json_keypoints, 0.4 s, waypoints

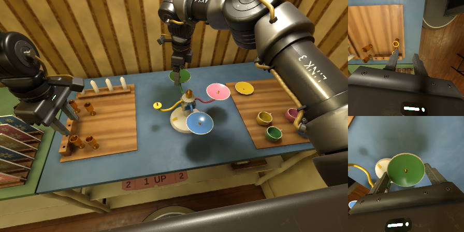R 669 -126 924, 0 0 -100, 91 -41 0, 93. L 411 234 1011, 0 0 -100, -97 24 0, 38. Base. Camera 123 -12 1378, 59 -9 -80, -16 -99 0
{"right": {"points": [668.4, -125.6, 1044.2, 617.3, -102.2, 924.2, 719.8, -148.8, 924.3]}, "left": {"points": [411.3, 233.9, 1130.9, 382.9, 240.8, 1010.9, 439.5, 227.0, 1010.8]}, "base": [0.0, 0.0, 0.000]}

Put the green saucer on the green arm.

{"right": {"points": [668.6, -126.0, 1038.2, 621.8, -104.1, 918.4, 715.2, -146.9, 918.1]}, "left": {"points": [410.8, 235.0, 1131.2, 383.3, 241.3, 1011.0, 439.7, 227.3, 1011.4]}}
